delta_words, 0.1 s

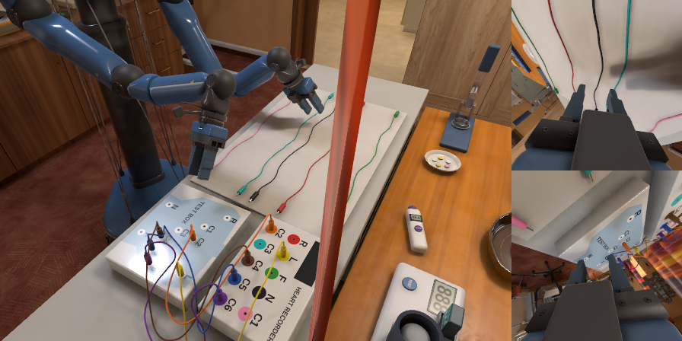R -151 564 637, -27 76 -59, 64 -32 -70, 43. L 191 614 1015, 57 82 6, -67 42 61, 43. Base. Camera 677, -1 66 75, 100 1 0

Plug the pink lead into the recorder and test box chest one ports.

R right 3 down 18 away 28 tipnear 1 ccw 7 tipleft 7 L right 6 down 9 away 63 tipaway 9 ccw 2 tipright 2 B500500500
